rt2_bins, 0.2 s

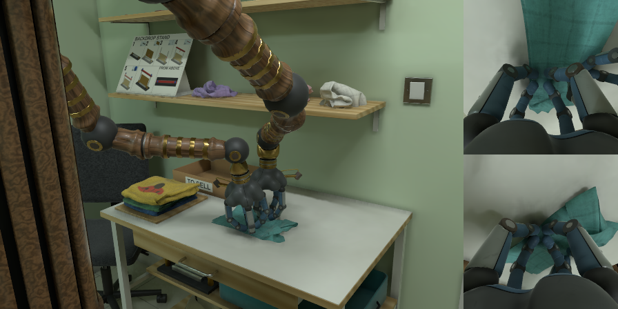R 727 -21 14, -6 0 -100, -100 1 6, 15, tips 0 -17 174, 17 0 174, 0 17 175, -17 0 174. L 621 -22 18, 21 -1 -98, 69 71 14, 24, tips 0 22 177, 19 1 175, 0 -21 175, -21 0 176. Base. Camera -357 -725 617, 76 59 -28, 61 -79 -4

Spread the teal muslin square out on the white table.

0 128 128 129 128 128 128 207 128 121 130 135 128 130 128 134 130 122 128 130 128 128 128 128 128 128 217 128 128 128 129 128 128 128 127 128 127 128 128 128 128 128
